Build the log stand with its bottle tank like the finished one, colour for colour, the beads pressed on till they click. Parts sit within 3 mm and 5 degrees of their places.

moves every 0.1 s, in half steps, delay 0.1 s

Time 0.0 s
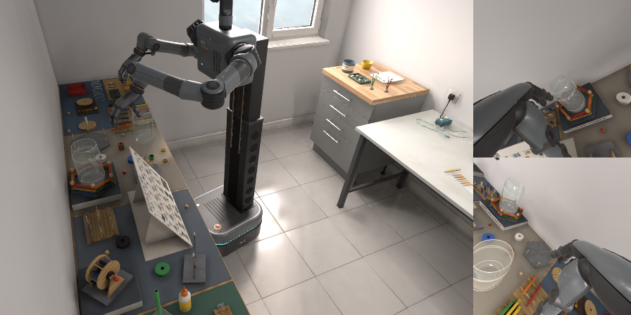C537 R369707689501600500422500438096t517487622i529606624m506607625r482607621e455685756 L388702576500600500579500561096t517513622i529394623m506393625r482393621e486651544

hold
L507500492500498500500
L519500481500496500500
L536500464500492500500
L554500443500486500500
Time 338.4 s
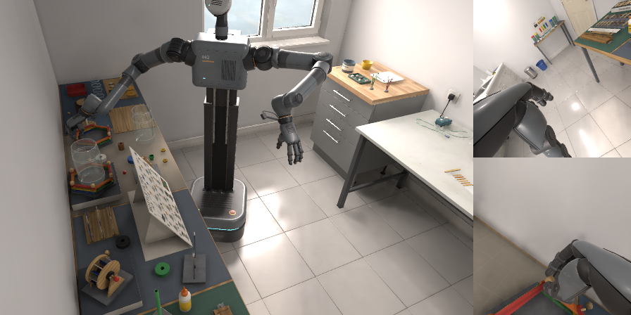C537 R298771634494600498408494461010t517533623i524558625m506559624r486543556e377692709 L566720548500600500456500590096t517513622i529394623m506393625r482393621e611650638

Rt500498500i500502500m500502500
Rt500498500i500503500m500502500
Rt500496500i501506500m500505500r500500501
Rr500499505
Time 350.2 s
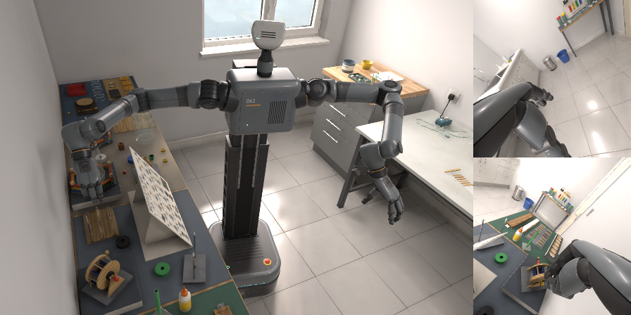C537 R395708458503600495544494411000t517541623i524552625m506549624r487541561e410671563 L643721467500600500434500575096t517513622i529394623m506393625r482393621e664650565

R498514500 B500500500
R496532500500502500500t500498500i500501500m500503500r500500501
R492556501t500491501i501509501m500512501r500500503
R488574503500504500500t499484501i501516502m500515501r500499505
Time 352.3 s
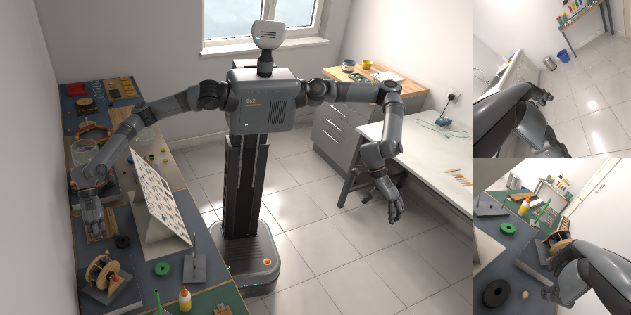C537 R389754460502600495537495407028t517525624i526569625m506569625r487540567e414686561 L643720467500600500434500575096t517513622i529394623m506393625r482393621e664650565

Re482434484
Re485436478
R500500500e491438477
R500498498e495446472
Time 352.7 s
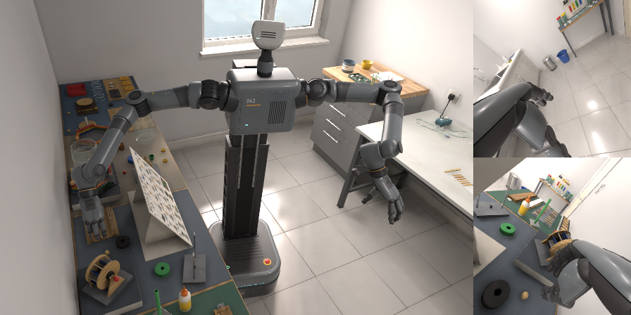C537 R389754460502600495537495407028t517525624i526569625m506569625r487540567e410672557 L643721467500600500434500575096t517513622i529394623m506393625r482393621e664651565

Re499450472
R500498500498500500500e499464476
hold
hold
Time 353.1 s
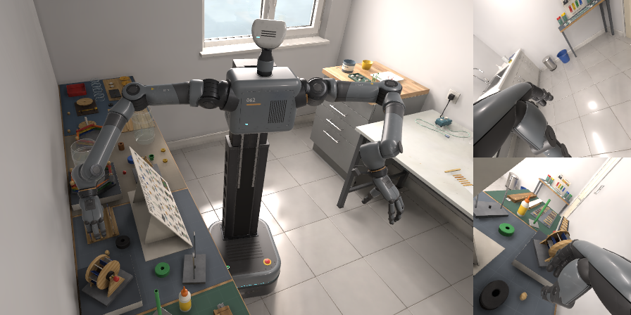C537 R389754461502600495537494407028t517525624i526569625m506569625r487540567e410661552 L643721467500600500434500575096t517513622i529394623m506393625r482393621e664650565

hold
hold
R500516500
R500534500
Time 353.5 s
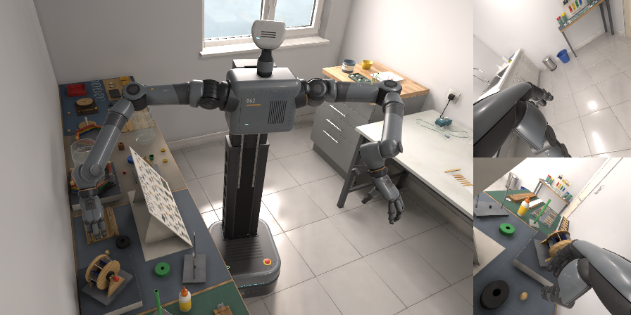C537 R389754460502600495537494407028t517525624i526569625m506569625r487540567e410661551 L643720467500600500434500575096t517513622i529394623m506393625r482393621e664650565

R498554500
R496568502
R498574502
R498572502
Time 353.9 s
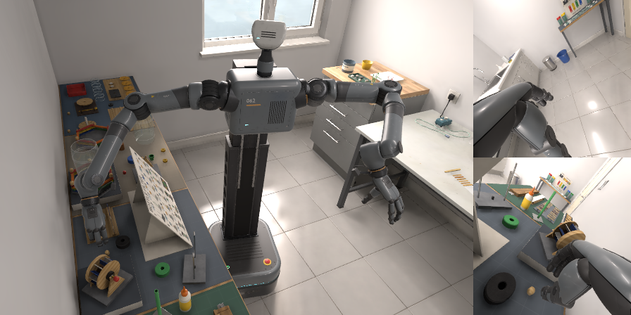C537 R389767461502600495537494407028t517525624i526569625m506569625r487540567e411671550 L643720467500600500434500575096t517513622i529394623m506393625r482393621e664650565

R500558502
R502542502e510528485
R500522500e505512487
Re502504496
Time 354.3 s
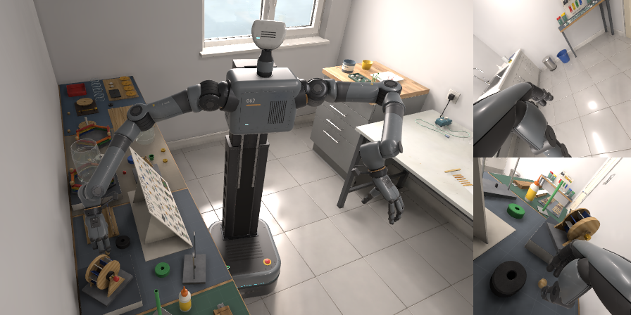C537 R389779461502600495537494407028t517525624i526569625m506569625r487540567e414682547 L643720467500600500434500575096t517513622i529394623m506393625r482393621e664650565

R500500500
hold
hold
R500502500502500500500
R502506500
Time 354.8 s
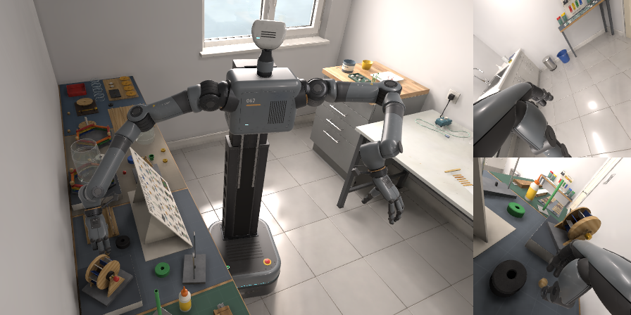C537 R389779461502600495537494407028t517525624i526569625m506569625r487540567e414683547 L643720467500600500434500575096t517513622i529394623m506393625r482393621e664650565

R502510498
R502512498
R500510500
R500510500
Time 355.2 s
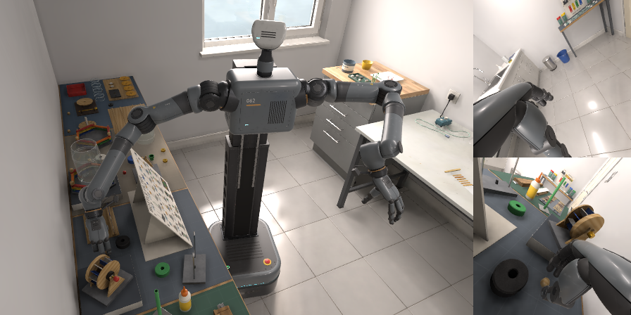C537 R389781460502600495537495407028t517525624i526569625m506569625r487540567e415684546 L643720467500600500434500575096t517513622i529394623m506393625r482393621e664650565

R500510500
R500510500
R500510500
R502510500
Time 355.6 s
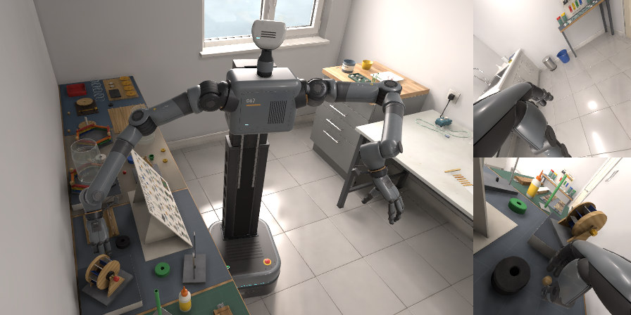C537 R389783460502600495537495407028t517525624i526569625m506569625r487540567e416686545 L643720467500600500434500575096t517513622i529394623m506393625r482393621e664650565

R500510500
R500510500
R500510500
R500500500
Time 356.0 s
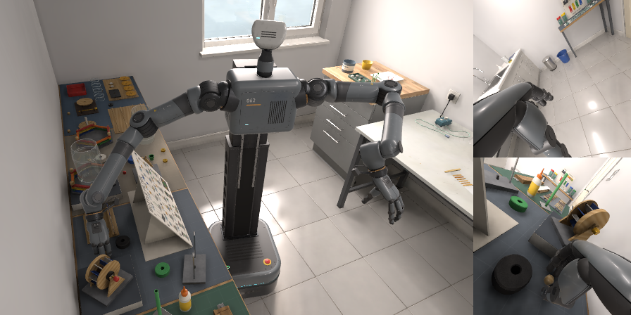C537 R389785460502600495537495407028t517525624i526569625m506569625r487540567e417688544 L643720467500600500434500575096t517513622i529394623m506393625r482393621e664650565

hold
hold
hold
hold
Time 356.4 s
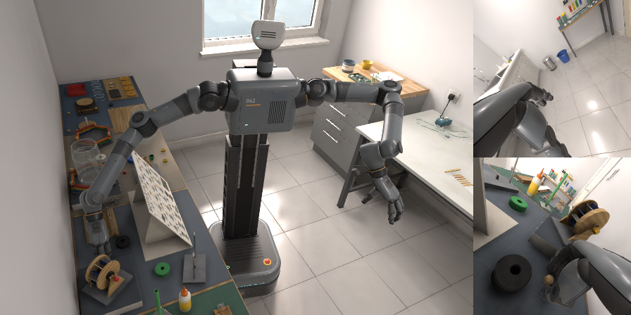C537 R389785460502600495537495407028t517525624i526569625m506569625r487540567e416688544 L643721467500600500434500575096t517513622i529394623m506393625r482393621e664650565

hold
R502500502t500506500i499494500m500495500
R502500504
Ri499494500m500495500
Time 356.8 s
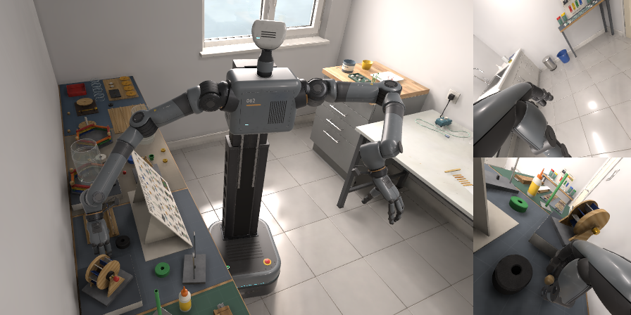C537 R389785460502600495537495407023t517527624i525566625m506566625r487540567e416688544 L643720467500600500434500575096t517513622i529394623m506393625r482393621e664650565

Rt500505500i500495500m500495500
Rt500502499i500498499m500499499
Rt500507498i500496498m500496498r500500498
Rt501512497i499493498m500494498r500500497
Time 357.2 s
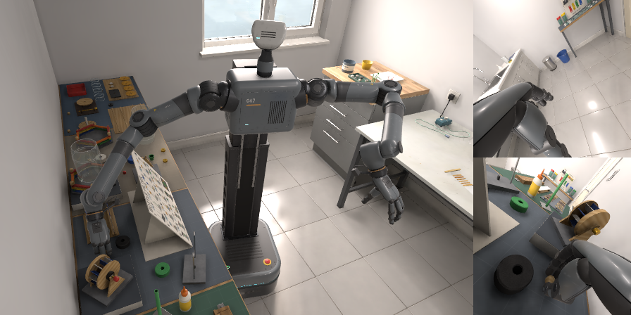C537 R390785461502600495537495407013t517532623i525560624m506562624r487540567e416688545 L643720467500600500434500575096t517513622i529394623m506393625r482393621e664650565

R500500500t501512496r500500497
Rt501511497r500500497
Ri500494498m500494498r500500497
R500498500r500500497
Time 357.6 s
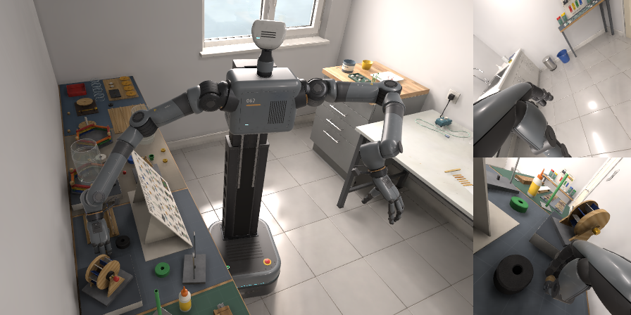C537 R390785461502600495537495407008t517535623i525559624m506561624r487540563e416688545 L643720467500600500434500575096t517513622i529394623m506393625r482393621e664650565

R500486500t501509497r500500497
R500470500t501508498i500496499m500495498r500500497
R498452502m500496498
R500438504t501507498r500501498
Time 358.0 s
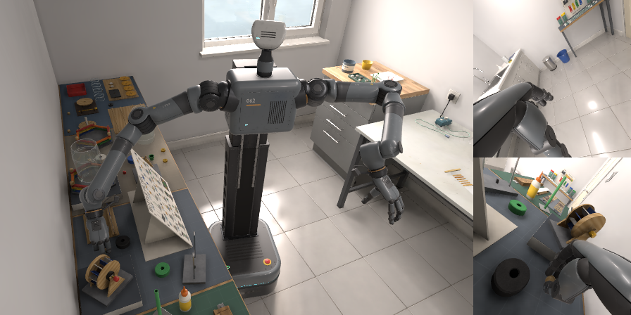C537 R390781461502600495537495407009t517534623i525558624m506560624r487540559e415685546 L643720467500600500434500575096t517513622i529394623m506393625r482393621e664650565

R500422502t501507498i500497499m500497498
R502414502t501505498m500497499r500501499e482420516
R502406502t501505499i500498499r500502499
R504402502
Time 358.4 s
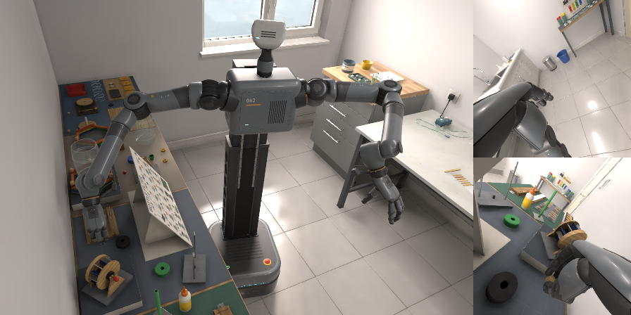C537 R389763461502600495537495407009t517534623i525558624m506560624r487541557e411671551 L643720467500600500434500575096t517513622i529394623m506393625r482393621e664650565

R506402501t501507498i500497499
R508404501e500446530
R506404503500498498500i500496499m500496499e500476546
R501402506e498502553
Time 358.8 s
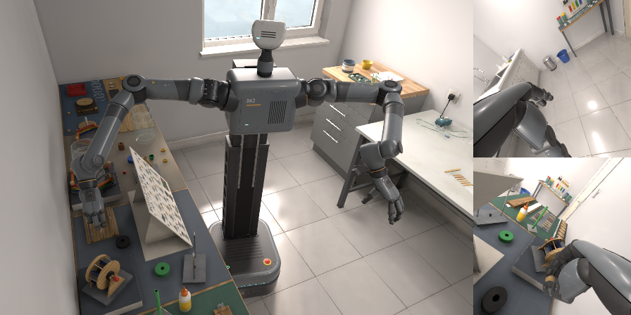C537 R391742461502600495537495407009t517534623i525559624m506560624r486543557e410654555 L643721467500600500434500575096t517513622i529394623m506393625r482393621e664650565

R498400504e500514550
R498402504e501524542
R500404504i500497499m500497498e502532534
R500412504t501506499e503540522
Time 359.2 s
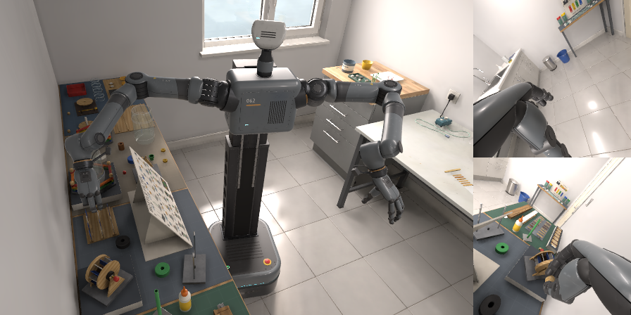C537 R391720462502600495538494408009t517534623i525558624m506560625r486543557e410656566 L643720467500600500434500575096t517513622i529394623m506393625r482393621e664650565

R500436504t501505499e501534506
R500460502t501506498m500497499e502528504
R500480500e502520500
Re500502496
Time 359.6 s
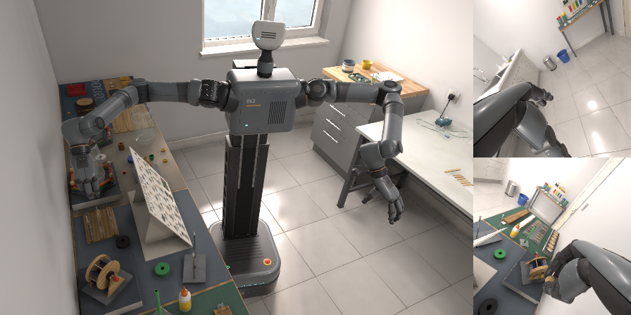C537 R391707462502600495538494408009t517534623i525558624m506560624r486543557e410664569 L643720467500600500434500575096t517513622i529394623m506393625r482393621e664651565

Rt500507498
Rt500509498i500496499m500496498
Rt501510498m500495498 B499500501
B494500508
